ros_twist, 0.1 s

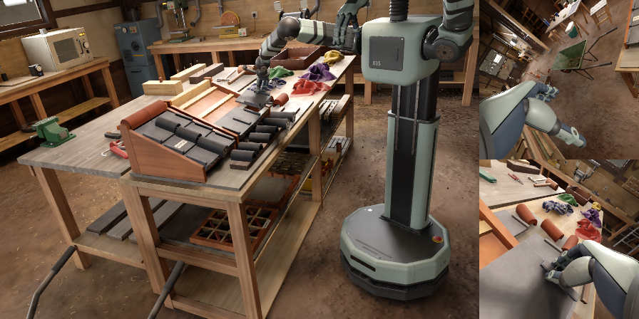R 251 -641 967, 21 -29 -94, -88 -47 -5, 6, tips 14 26 106, 18 45 106, 3 45 105, -10 43 102. L 519 117 1314, 0 0 -100, -100 0 0, 81, tips 13 10 103, 18 -89 104, 3 -89 105, -11 -90 102. Base. Camera 1429 807 1516, -51 -74 -44, -78 61 -14

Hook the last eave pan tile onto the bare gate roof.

right_twist: {linear: {x: 0.023, y: -0.013, z: -0.059}, angular: {x: 0.00, y: 0.00, z: 0.00}}
right_gripper: {position: 0.000}
right_thumb: {thumb_x: 0.000, thumb_y: 0.000, thumb_z: 0.000}
right_index: {index_x: 0.000, index_y: 0.000, index_z: 0.000}
right_middle: {middle_x: 0.000, middle_y: 0.000, middle_z: 0.000}
right_ring: {ring_x: 0.000, ring_y: 0.000, ring_z: 0.000}
left_twist: {linear: {x: 0.000, y: 0.000, z: 0.000}, angular: {x: 0.00, y: 0.00, z: 0.00}}
left_gripper: {position: 0.081}
left_thumb: {thumb_x: 0.000, thumb_y: 0.000, thumb_z: 0.000}
left_index: {index_x: 0.000, index_y: 0.000, index_z: 0.000}
left_middle: {middle_x: 0.000, middle_y: 0.000, middle_z: 0.000}
left_ring: {ring_x: 0.000, ring_y: 0.000, ring_z: 0.000}
cmd_vel: {linear: {x: 0.000, y: 0.000}, angular: {z: 0.00}}
